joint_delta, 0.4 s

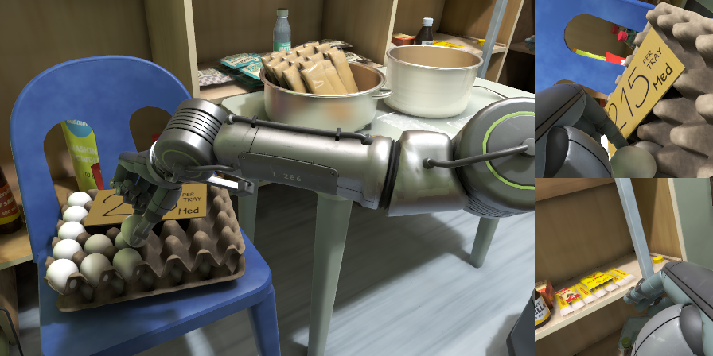R joints -7 59 122 7 -49 115, 598 -535 658, 75 33 -57, 52 -83 19, 114, tips 18 -13 147, 25 124 148, 5 125 149, -15 125 145, -33 123 122. L joints 41 53 36 63 -49 -76, 759 789 569, 25 46 -85, -88 47 0, 23, tips 18 -27 148, 18 -83 149, 7 -52 86, -12 -48 76, -25 -47 69. Torso joints 410. Camera 257 972 965, 62 -58 -53, -68 -73 0

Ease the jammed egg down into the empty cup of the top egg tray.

L464512569492486550485t501493499i501507499m500500494r500500495l500499495
